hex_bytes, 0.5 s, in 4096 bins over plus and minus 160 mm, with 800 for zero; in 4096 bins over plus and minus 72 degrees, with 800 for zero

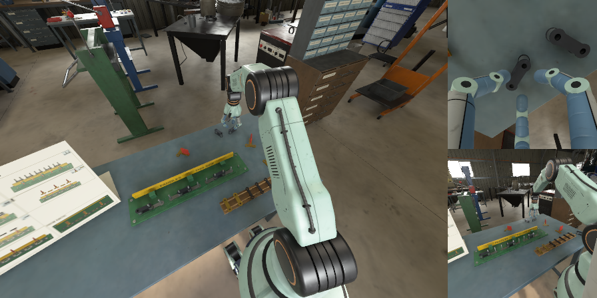R 46 594 643, -1 100 1, -67 -1 74, 38, tips 0 -27 147, 23 13 147, -24 13 147. Base. Head -28 52. Camera 643, 0 79 62, 100 0 0

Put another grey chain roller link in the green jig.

7F97F09228018007F7DE98008908057997C18058717C7802800800800800800
